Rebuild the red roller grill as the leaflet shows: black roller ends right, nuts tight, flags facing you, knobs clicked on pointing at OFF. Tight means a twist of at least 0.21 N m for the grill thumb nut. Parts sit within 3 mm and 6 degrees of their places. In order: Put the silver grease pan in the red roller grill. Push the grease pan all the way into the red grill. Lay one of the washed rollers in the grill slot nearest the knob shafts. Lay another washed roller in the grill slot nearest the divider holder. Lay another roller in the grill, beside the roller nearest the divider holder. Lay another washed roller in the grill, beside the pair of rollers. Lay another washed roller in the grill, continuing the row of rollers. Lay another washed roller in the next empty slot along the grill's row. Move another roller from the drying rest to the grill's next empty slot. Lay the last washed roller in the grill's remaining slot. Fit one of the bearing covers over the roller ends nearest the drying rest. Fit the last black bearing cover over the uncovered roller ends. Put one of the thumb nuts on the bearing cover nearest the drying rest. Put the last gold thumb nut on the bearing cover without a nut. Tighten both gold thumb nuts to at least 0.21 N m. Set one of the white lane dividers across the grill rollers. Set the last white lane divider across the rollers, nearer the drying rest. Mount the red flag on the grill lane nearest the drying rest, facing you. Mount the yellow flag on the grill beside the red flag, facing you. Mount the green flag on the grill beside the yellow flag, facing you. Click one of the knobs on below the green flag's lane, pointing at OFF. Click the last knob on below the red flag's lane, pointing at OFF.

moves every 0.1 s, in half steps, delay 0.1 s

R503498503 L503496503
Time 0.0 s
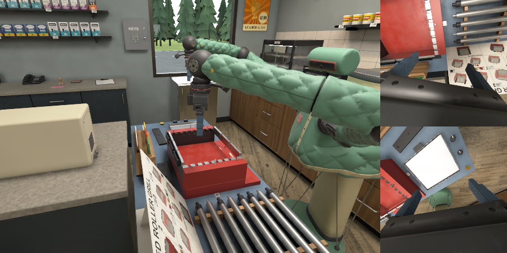C524 R498568591500600500507500600110e601535662 L508579415500600500493500400110e611544345

B501498505
B503492518
B506484534
B508478549
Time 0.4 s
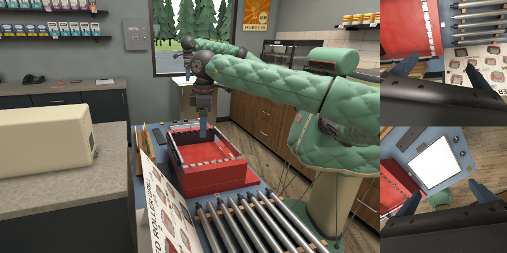C524 R496568587500600500505500600110e597535662 L510579412500600500495500400110e615543344

B510474558
B512471565
B512472563
B511474559
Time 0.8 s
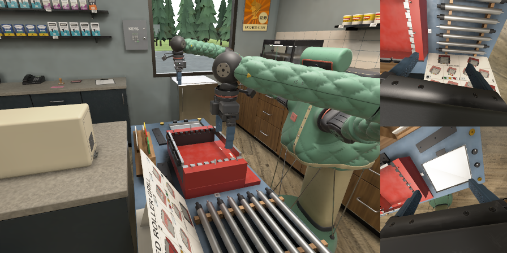C524 R482569564500600500488500599110e569535654 L525579394500600500512500401110e640543344

B509477551
B506484536
B503492519
hold
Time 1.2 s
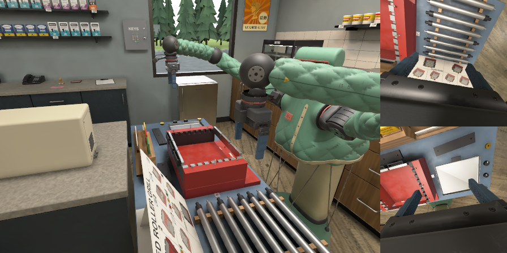C524 R473569540500600500473500596110e547535643 L542579379500600500527500404110e662544347

hold
hold
hold
hold
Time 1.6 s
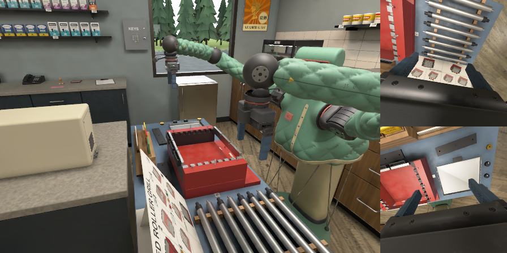C524 R473568539500600500472500596110e545535642 L542579378500600500528500404110e664544348

hold
hold
hold
hold
R502502504500508500460 L518502489
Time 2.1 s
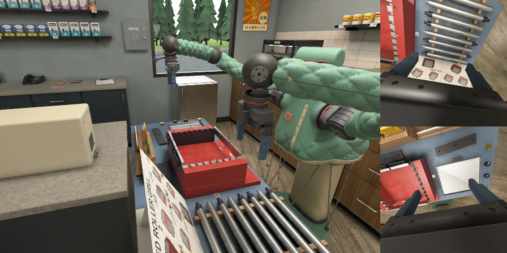C524 R473568540500600500473500596110e545535642 L542579378500600500528500404110e664544348

R501508508500520500460 L535508472
R502514510500530500460 L555514455
R501520511500540500460 L571518440e557544478
R500528516499554502460e497504500 L580522429e567550478
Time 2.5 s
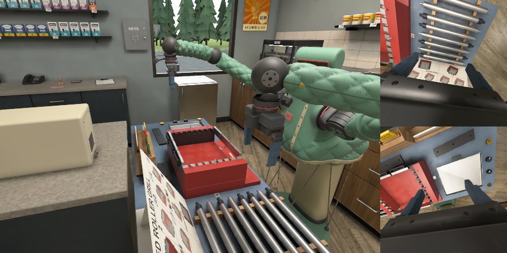C524 R473571541500600500486500599083e545535643 L549581372500600500528500404110e671549344

R499532520499566502460e500502503 L584524428e569558478
R497538524500576500464e499504504 L579522434e561558482
R497544524498582499500e499506504 L568520443e550550488
R495550524498588499500e500504506 L551514457
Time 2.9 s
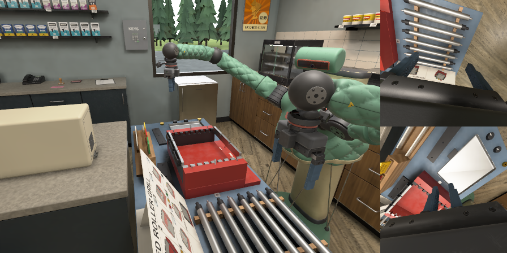C524 R472578544500600500533500594020e547535646 L566587356500600500528501404110e688562339

R496550526500592500500e500504503 L534508474
R497546524500590500500e500502503 L515500489
R499546526499590502500e500502503
R497546524499588502500
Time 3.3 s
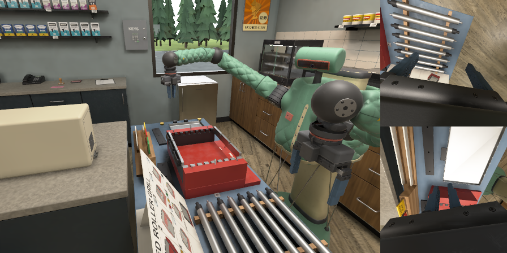C524 R471588548500600500581500559020e549535650 L574590349500600500528500404110e695569338

R497546524500588500500e498502499
R497548524500592500500e490520502
R499546523500592500500e488532508
R497548524500590500500e486534509
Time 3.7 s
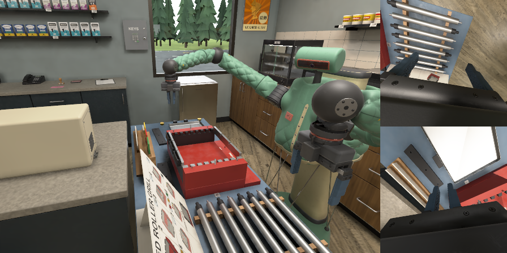C524 R470600553500600500599500486020e550536653 L574590349500600500528500404110e695569338

R497546524500590500500e485538511
R499548526500590500500e489528506
R499548526500592500500e491532508
R497544524499592502500e488536508
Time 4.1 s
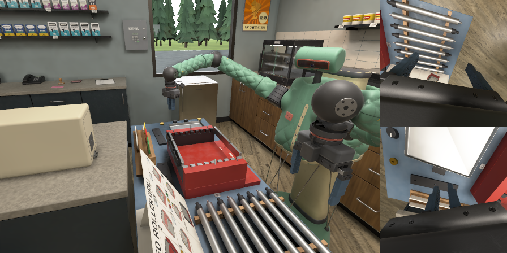C524 R470610558500600500574500433020e549543657 L574590349500600500528500404110e695569338

R497548524500590500500
R497548524500590500500e488538508
R497548524500590500500e488540508
R497552524500592500500
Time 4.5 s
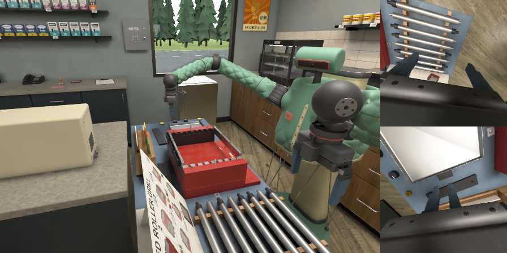C524 R469622563500600500506500400020e549550661 L574590349500600500528500404110e695569338

R497550524500592500500
R499548523500588500500e489538506
R497550524500584500500e489542506
R497550521500576500500e490526499
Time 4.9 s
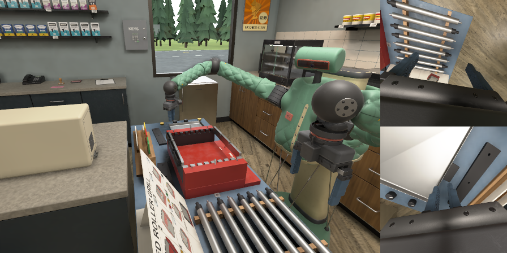C524 R468632568500600500447500415020e548556664 L574590349500600500528500404110e695569338

R498542517500564500500e491514495
R500538516499554502500e490520496
R501538514500544500500e487538499
R501532508500528500500e487540499
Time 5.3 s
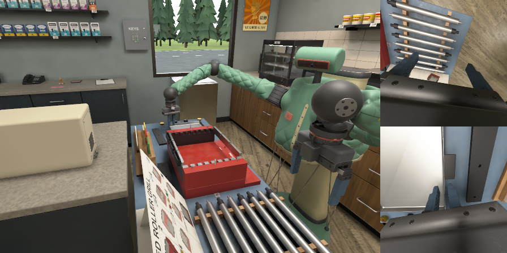C524 R467643571500600500411500455020e548561666 L574590349500600500528500404110e695569338

R500526506500516500500e487522491
R502514504500508500500
hold
hold
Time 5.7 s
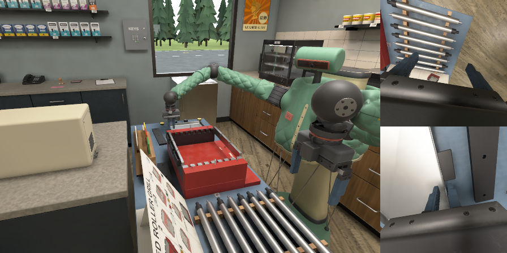C524 R467650573500600500404500473020e547565667 L574590349500600500528500404110e695569338

L503496503
R500498503
hold
L502494504
R502496504 L503492505
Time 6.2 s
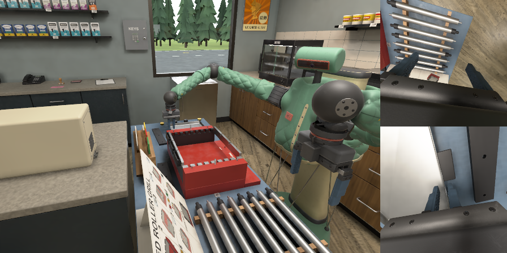C524 R467650573500600500404500473020e547565667 L574590349500600500528500404110e695569338

hold
hold
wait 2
R500502503
R502506501
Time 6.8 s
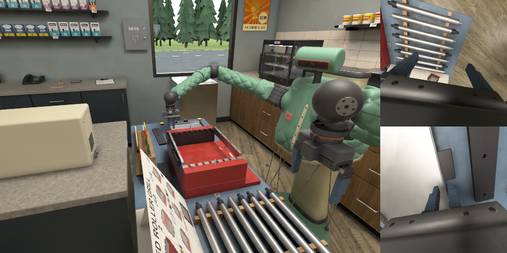C524 R467650573500600500404500473020e547565667 L574589349500600500528500404110e696569338

R502508501
R502508501
R500508503
R500506503
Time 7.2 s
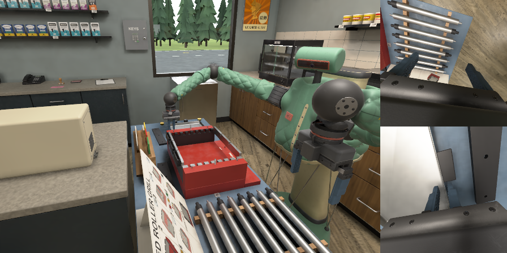C524 R467652573500600500404500473020e547566667 L574589349500600500528500404110e696569338

R502506501
R502508501
R502508501
R500508503
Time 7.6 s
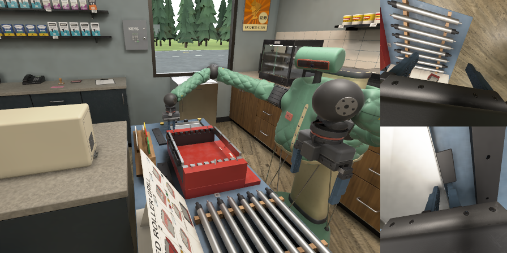C524 R467654573500600500404500473020e547567667 L574589349500600500528500404110e696569338

R500508503
R502508501
hold
hold
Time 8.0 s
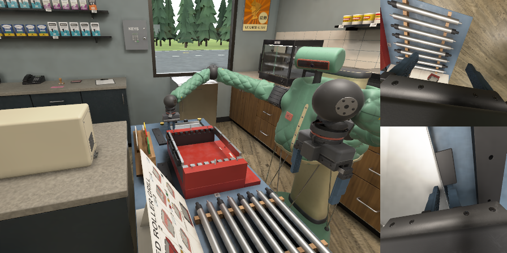C524 R467656573500600500404500473020e546568667 L574589349500600500528500404110e696569338

R503496503499500502480
hold
R500498503
hold
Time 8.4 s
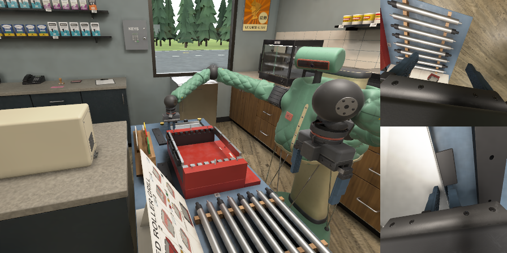C524 R467656573500600500404500473018e547568667 L574589349500600500528500404110e696569338

hold
hold
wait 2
R502484501
R502468501
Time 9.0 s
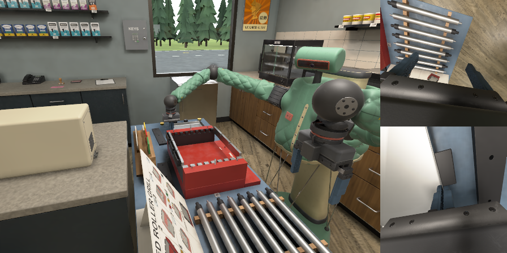C524 R467656573500600500404500473003e546568667 L574589349500600500528500404110e695569338

R503454503
R503444503498500496500
R503430503e498476487
R503416500
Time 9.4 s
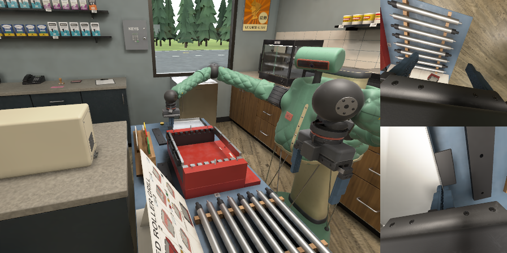C524 R467648573499600500404499473003e548566668 L574589349500600500528500404110e696569338

R508398497500498497500
R515388495501494496500
R525394490500486497500e503464487
R536412481500480497500
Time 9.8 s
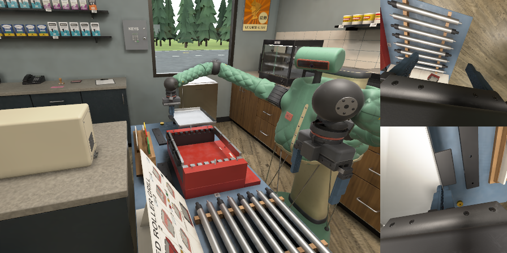C524 R469625572499600500405499469003e551559669 L574589349500600500528500404110e696569338

R550432470500472497500
R563456462500466497500
R575476454500458497500
R586488447501450496500e490490484
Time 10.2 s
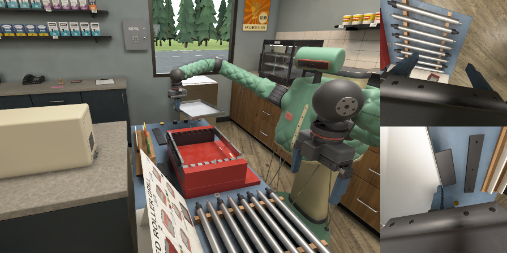C524 R478613565499600500413499451003e553553669 L574589349500600500528500404110e696569338

R597494441501444496500e489488480
R603496436501442496500e484490476
R606498433501440496500e479492469
R610496432501436496500e476488461
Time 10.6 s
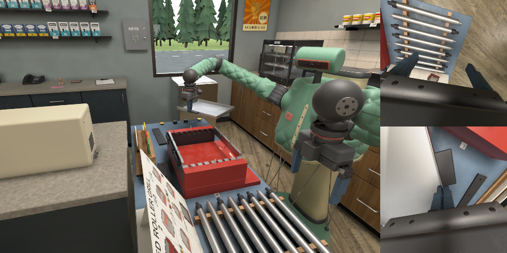C524 R498612552499600500440499420003e553551667 L574589349500600500528500404110e695569338

R608498435501438496500e474486456
R610496432503438497500
R607496432503438497500
R607496432503438497500
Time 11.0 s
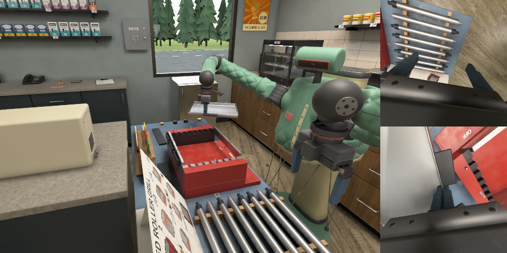C524 R522612537499600500484499401003e549548660 L574589349500600500528500404110e695569338

R606496433503440497500e467478429
R609496433501438498500e467474416
R609496433503436500500e464476410
R609496433503436500500e462480401
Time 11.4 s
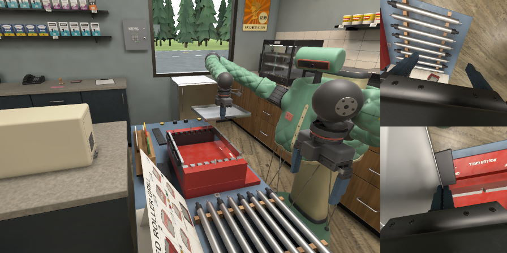C524 R548612519499600499538500407003e543544647 L574589349500600500528500404110e695569338

R606496433503438500500e464480392
R607496432503438500500e467480383
R606496433503440500500
R607496432502438501500
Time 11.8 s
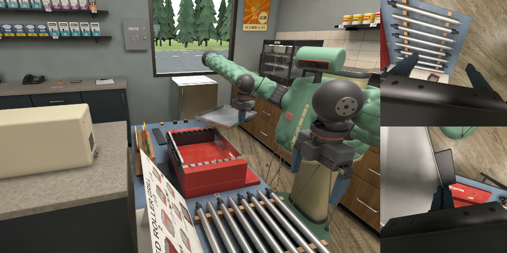C524 R568612506499600500573500431003e536539627 L574589349500600500528500404110e695568338

R606494433502440501500
R602494435502442501500e489488363
R598496437502442501500
R588496444500448503500
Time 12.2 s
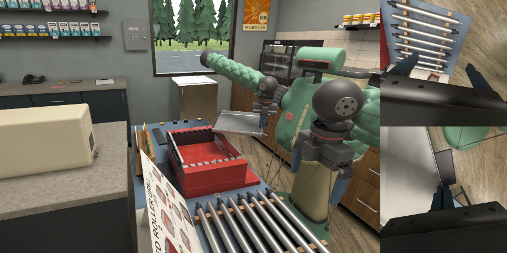C524 R593612489500600499597500478003e531536599 L574589349500600500528500404110e695568338

R579502452500454503500
R564512463500460503500
R544530477500468503500
R529546491500474503500
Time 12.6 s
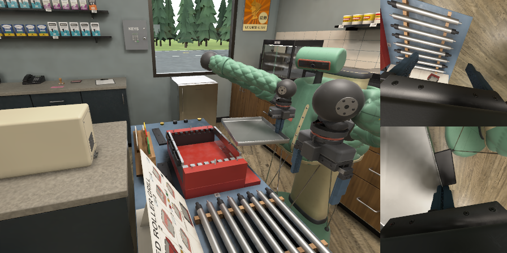C524 R608614479500600499600500509003e531537577 L574589349500600500528500404110e695568338

R509564508500482503500e492532467
R496578520500488503500
R486576528500494503500
R482562527
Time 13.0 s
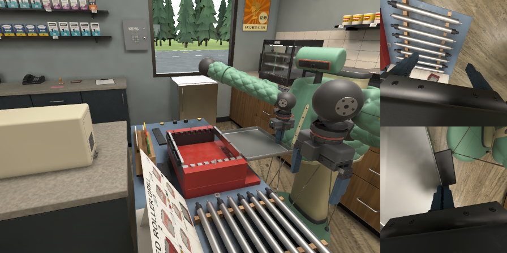C524 R611630480501600499597500526003e528545570 L574589349500600500528500404110e695568338

R483548522500500506500
R490528515
R496512507
hold
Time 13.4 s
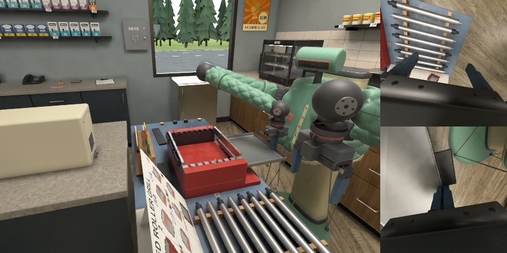C524 R608640484500600499596500526003e525552573 L574589349500600500528500404110e695568338

R500494503
hold
R500494503500500506500
hold
